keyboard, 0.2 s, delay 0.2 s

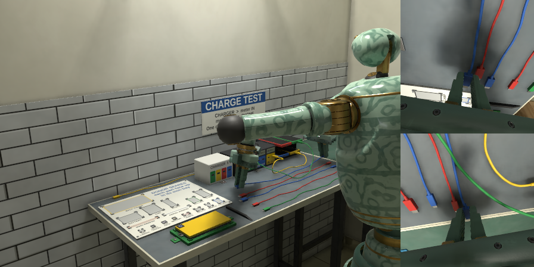R 551 561 1679, 19 97 17, -66 0 75, 11. L 132 563 1360, -19 97 -18, 57 -4 -82, 15. Base. Camera 604, -1 26 97, 100 3 0

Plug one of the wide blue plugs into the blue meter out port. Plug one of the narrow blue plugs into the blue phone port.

R> d19 r21 s27 q5 x11 L> d20 r19 s23 k5 e5 l2 x15
